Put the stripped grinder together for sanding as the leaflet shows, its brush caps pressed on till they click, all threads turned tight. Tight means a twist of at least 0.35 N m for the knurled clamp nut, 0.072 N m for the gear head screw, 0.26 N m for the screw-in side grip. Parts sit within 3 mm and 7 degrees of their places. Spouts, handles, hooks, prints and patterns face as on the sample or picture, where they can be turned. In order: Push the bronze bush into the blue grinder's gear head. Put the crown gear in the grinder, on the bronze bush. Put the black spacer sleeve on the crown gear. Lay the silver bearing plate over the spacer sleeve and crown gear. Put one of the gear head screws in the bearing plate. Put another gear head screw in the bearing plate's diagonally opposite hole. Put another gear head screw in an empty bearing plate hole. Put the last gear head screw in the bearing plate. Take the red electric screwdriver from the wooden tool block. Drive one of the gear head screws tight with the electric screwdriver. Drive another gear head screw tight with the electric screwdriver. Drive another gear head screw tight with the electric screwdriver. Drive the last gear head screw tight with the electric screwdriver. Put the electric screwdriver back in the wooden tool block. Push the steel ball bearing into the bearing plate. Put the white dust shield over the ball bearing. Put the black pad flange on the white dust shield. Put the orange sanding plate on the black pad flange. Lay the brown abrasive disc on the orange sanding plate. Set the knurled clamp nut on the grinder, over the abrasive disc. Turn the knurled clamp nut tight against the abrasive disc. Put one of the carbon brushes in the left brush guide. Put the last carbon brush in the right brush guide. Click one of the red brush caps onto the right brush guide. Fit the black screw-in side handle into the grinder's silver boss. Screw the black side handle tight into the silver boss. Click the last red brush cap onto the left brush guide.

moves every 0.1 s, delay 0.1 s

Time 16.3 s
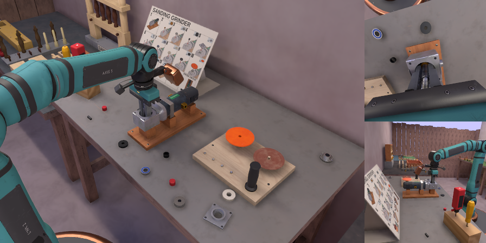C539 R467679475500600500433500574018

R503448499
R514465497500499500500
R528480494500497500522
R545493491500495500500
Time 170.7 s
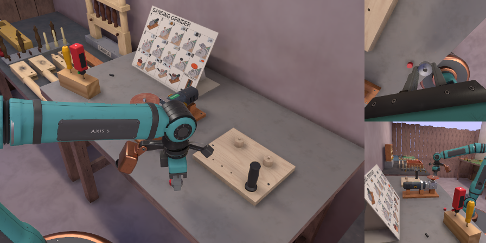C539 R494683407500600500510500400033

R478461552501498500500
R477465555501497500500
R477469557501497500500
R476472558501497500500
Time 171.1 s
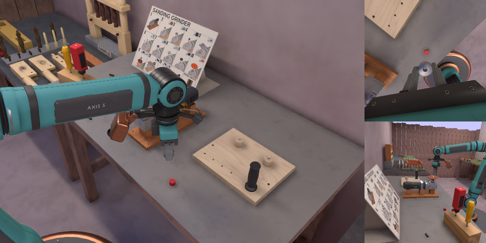C539 R488671422501600500512499401033

R476475559501497501500
R475478560
R475480561501497501500
R475482562
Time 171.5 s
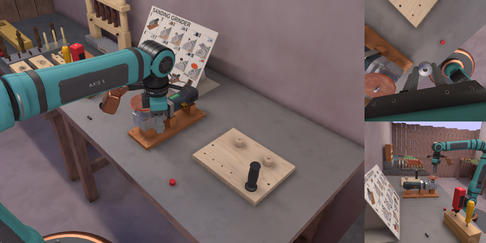C539 R480662442500600500515500401033

R475485563500497500500
R475488563
R477494557500497500500
R481501546
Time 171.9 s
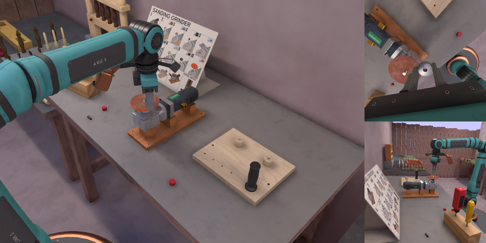C539 R472657462501600499518499402033

R487505531
hold
R497502506
R498501501
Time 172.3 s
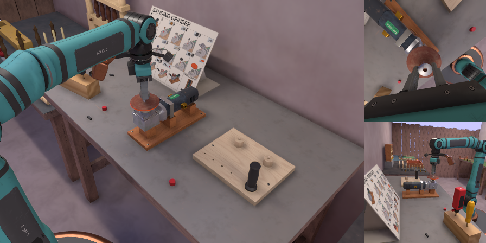C539 R467657475500600499520499402033

hold
hold
R499504499
R499508499
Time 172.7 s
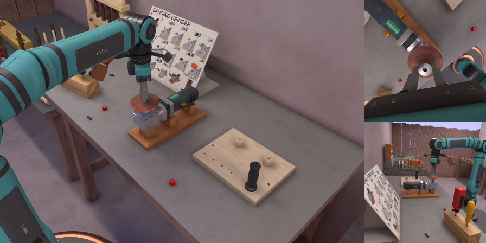C539 R467658475500600500520500402033

R499510500
R499509500
hold
hold
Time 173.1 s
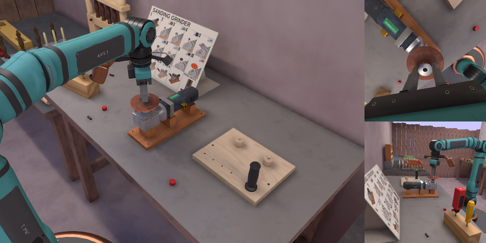C539 R467661475500600500520500402033

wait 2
R499501499
R500504499
R500505499
hold
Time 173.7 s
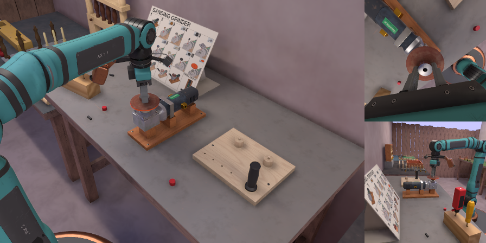C539 R467661475500600499520499402033

R499500500
hold
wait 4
R499500500501522500500
R499500500501544500500
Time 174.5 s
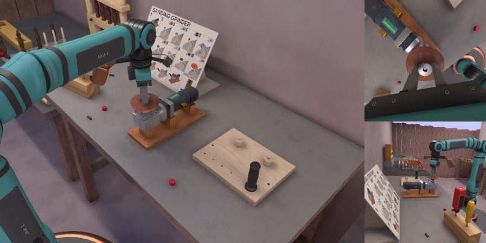C539 R467662475500600500515500401033

R499500500501560500500
R499500500501565500500
R499500500501567500500
R499500500500564500511
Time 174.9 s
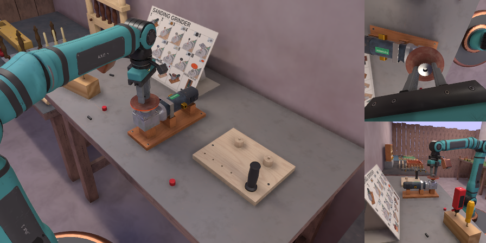C539 R467662475500600500446500416033

R499500499500546500500
hold
hold
R500500499
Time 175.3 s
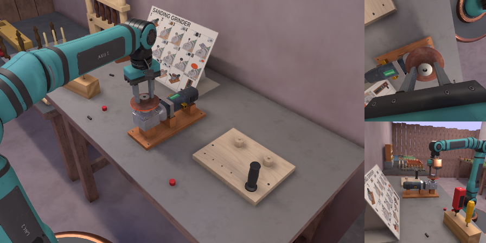C539 R467662475500600500417499444044

R504503499
R507505499
R503505504
R496503510
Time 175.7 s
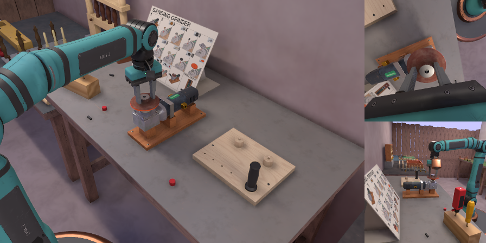C539 R469663475500600500417500444044

R492501517
R494501521
R501501521
R510500519
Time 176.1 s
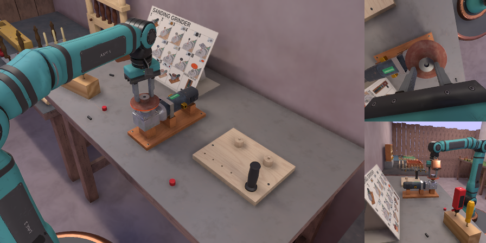C539 R466663480499600499417499444045

R517500515501500499500
R521500510
R521500502
R521500494
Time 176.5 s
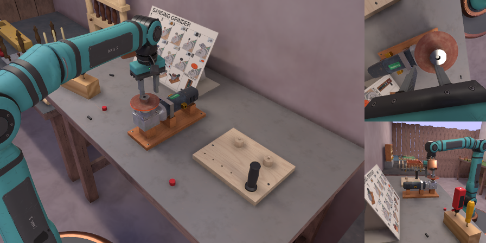C539 R471663486499600500417500445044

R519500485
R515500480
R511500477
R506500478
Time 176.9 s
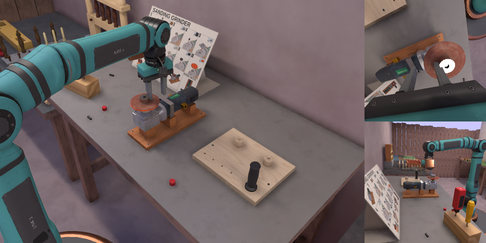C539 R478663482500600500417500445043

R499500478
R491499479
R484499483
R479499487
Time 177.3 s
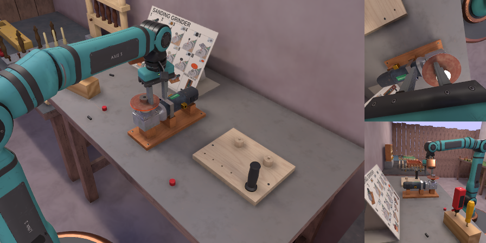C539 R477663474500600500417501444043

R477499495
R477499504
R479499513
R483499518
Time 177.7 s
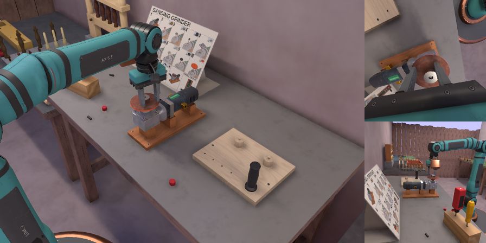C539 R471664473501600500417500444044

R487499521
R491499521
R498499522
R507499520
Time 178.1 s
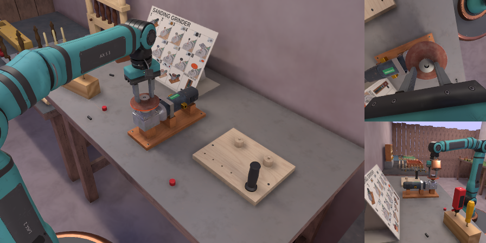C539 R466663480500600500417500444045

R515499517
R519499512
R521499504
R521499497
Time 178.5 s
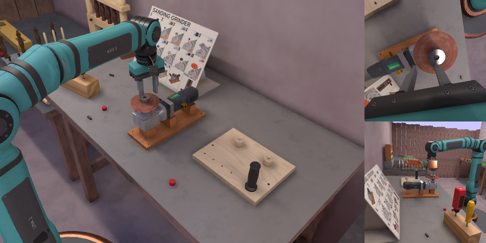C539 R472663486500600500417500445044

R519499489
R516499482
R512499478
R508499477
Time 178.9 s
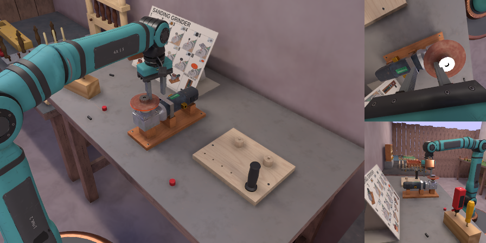C539 R478663481500600501417500444044

R501499478
R493499478
R485499481
R480499485
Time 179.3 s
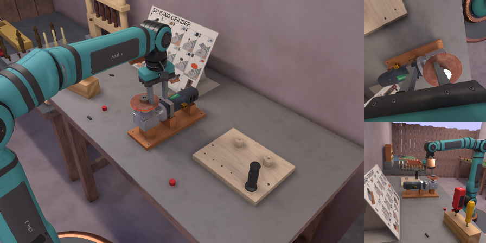C539 R478663475501600501417501444044

R478499493
R477499501
R479499510
R482499517
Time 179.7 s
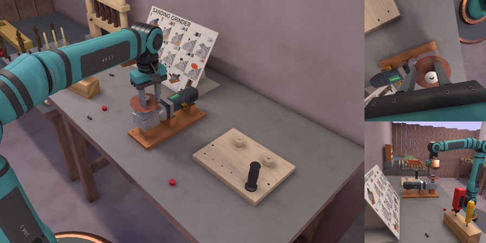C539 R472664473501600500417500444044

R485499521
R489499522
R495499522
R503499521
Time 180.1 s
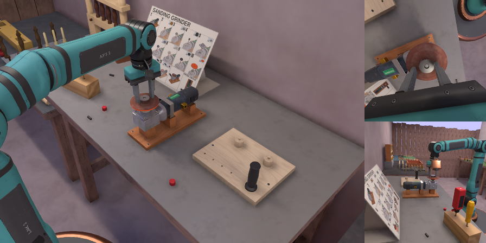C539 R466664480500600499417500444045

R512498519
R518498515
R521498507
R521499499
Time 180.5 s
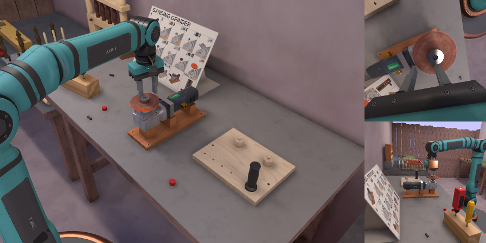C539 R470663485500600500417500444044

R519500491
R517500483
R518499479
R518499477
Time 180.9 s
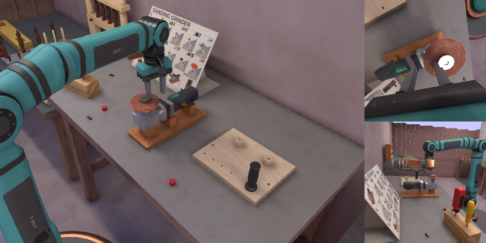C539 R477663483500600500417500445044

R510500474
R497500471
R481500472
R470499478
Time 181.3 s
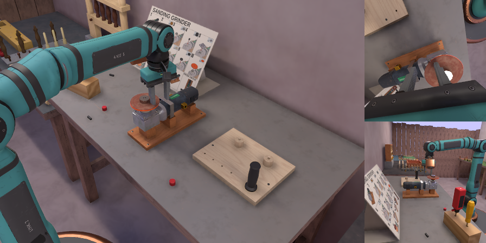C539 R479663473500600500417500444044

R468500492
R471499506
R479500514
R486499514
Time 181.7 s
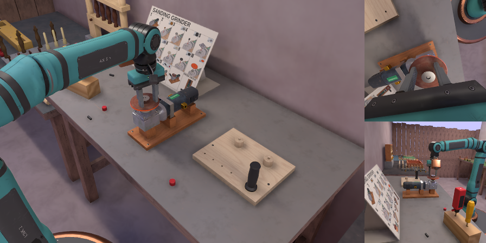C539 R469663473500600500417500444044

R492500509
hold
hold
hold
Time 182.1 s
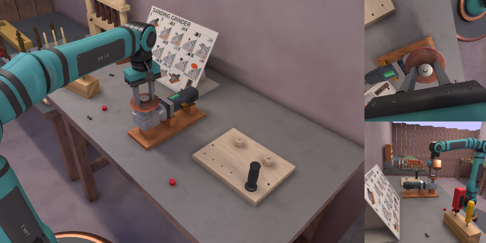C539 R467663475500600500417500444044

hold
R499500499500500500482
hold
hold
hold
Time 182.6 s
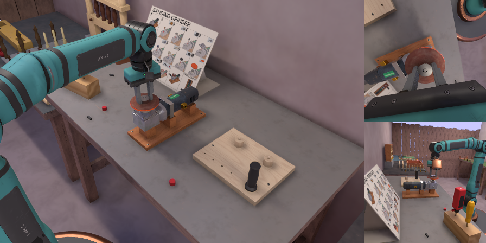C539 R467663475500600500417500444033

R499500500500512500500
R499500500500532500500
R499500500500552500490
R499500500500562500500
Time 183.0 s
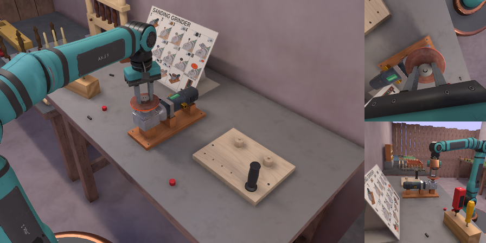C539 R467663475500600500407500462033

R499500500500566500500
R499500500500566500500
R499500500500567500500
R499500500500567500500
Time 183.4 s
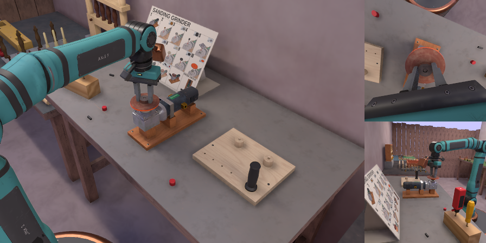C539 R467663475500600500407500536033

R499500500500567500500
R499500500500567500500
R499499500500555500500
R499499500500536500500
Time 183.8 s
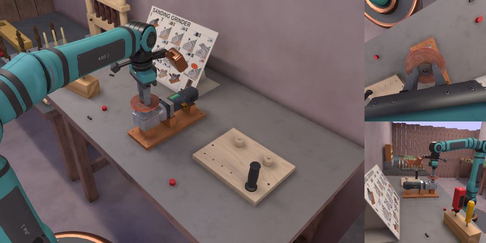C539 R467663475500600500457500590033

hold
hold
hold
hold
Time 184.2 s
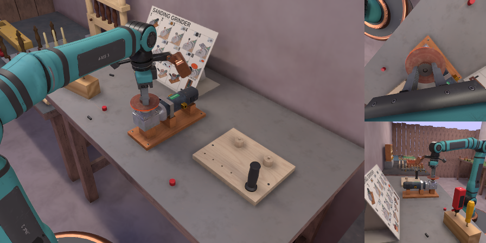C539 R467663475500600500477500597033

R499500500500502500511
hold
hold
hold
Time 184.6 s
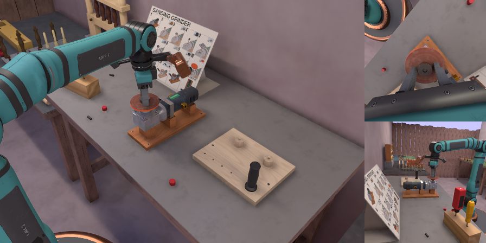C539 R467663476500600500478500598044

hold
hold
R499488499
R497477499
R489472498500494500500
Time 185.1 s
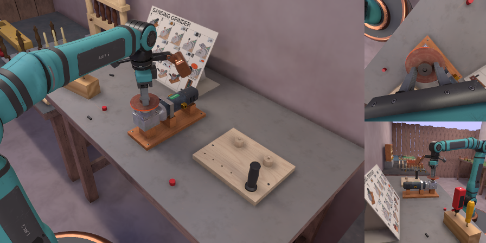C539 R467661475500600500479500598044

R478476497500486500500
R462489496500474500500
R449502496500465500480
R441514499501458500500
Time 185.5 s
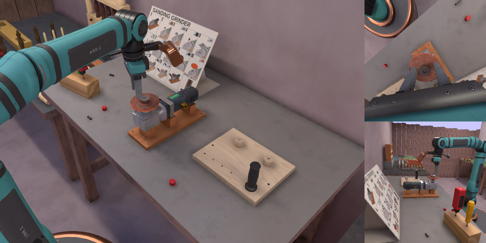C539 R459655475500600500461500592044

R440522503501456500500
R441527507500455500500
R443530512500455500500
R446533518500455501500
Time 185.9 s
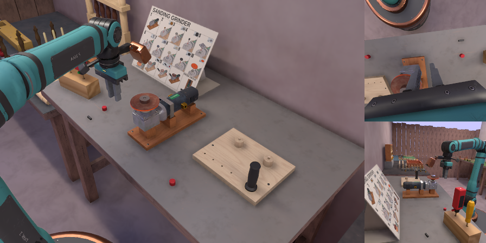C539 R437663477501600500417501556024

R449535522500455501500
R452536527500455501500
R455537531500455501500
R459537536500455501500
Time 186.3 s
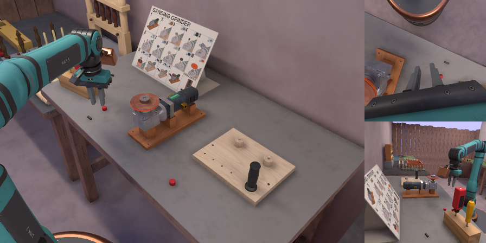C539 R421675485501600500400501507024

R462538538500455501500
R465540540500455501500
R468540540501456501500
R475537534501462501500
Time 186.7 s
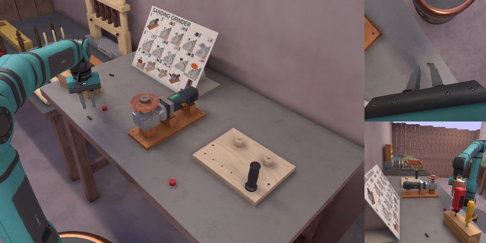C539 R411686496501600499408501462024

R482531526501470501500
R490521515500481501500
R495511507
hold
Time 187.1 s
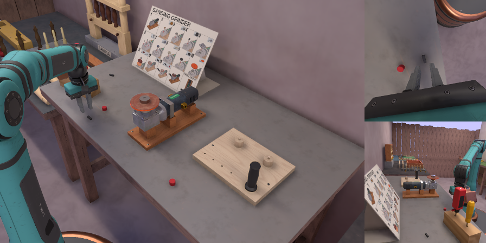C539 R405696505500600500425500434024

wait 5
R500500499
hold
hold
R500508499
R500517499
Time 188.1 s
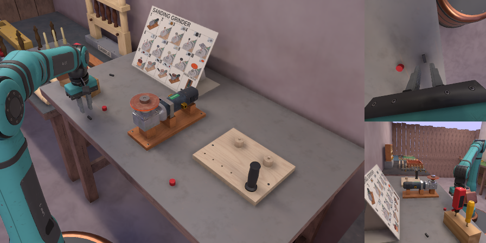C539 R405696505500600500426500433024

R500523499
R500521499
R499514499
hold
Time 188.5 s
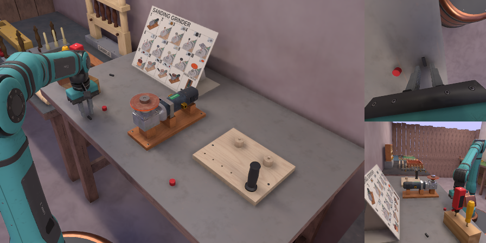C539 R405703505500600500426500433024

hold
hold
hold
R500499499500499500476
hold
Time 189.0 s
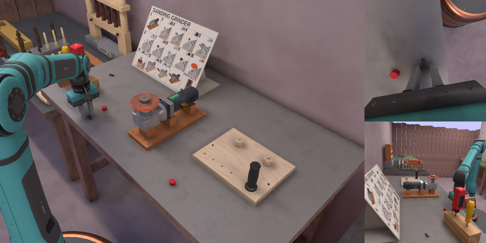C539 R405704505500600500426500433024

hold
hold
R501494499
R503483498
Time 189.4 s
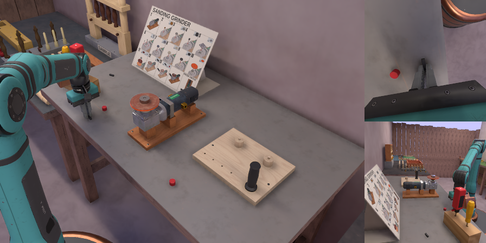C539 R405704505500600500426500432007

R512471495
R526464489
R541464485
R553468482
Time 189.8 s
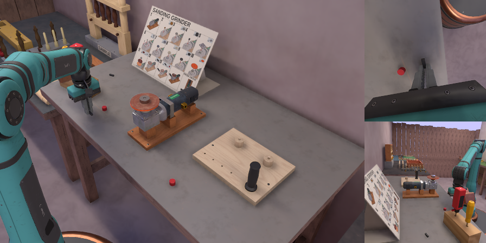C539 R408696504500600500426500432007

R559474483
R563478485500501499500
R565481491
R567484496
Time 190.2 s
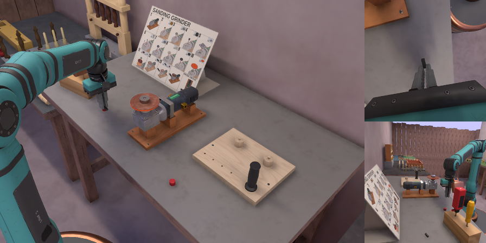C539 R427687499499600500426499432007

R567487503
R567489509
R566491516
R565493522
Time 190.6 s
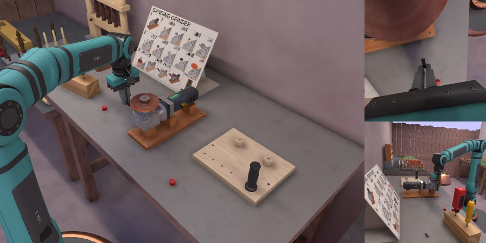C539 R449682499499600500426500433007

R563496528
R561499532
R553503531
R542507526
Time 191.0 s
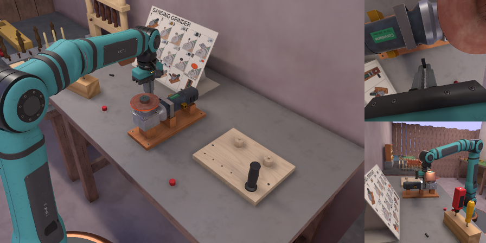C539 R473680509499600500426500433007

R527508518
R514506510
hold
hold
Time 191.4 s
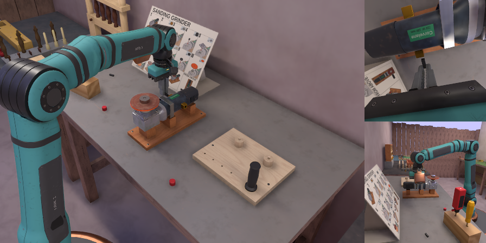C539 R482682515500600500426500433007

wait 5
R499499499
hold
hold
R499499498
R501499496500498500500
R502499495
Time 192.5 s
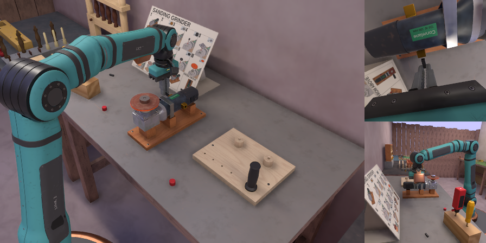C539 R482682515500600500426500433007

R503499494
R504500494
R504500494
R504500494
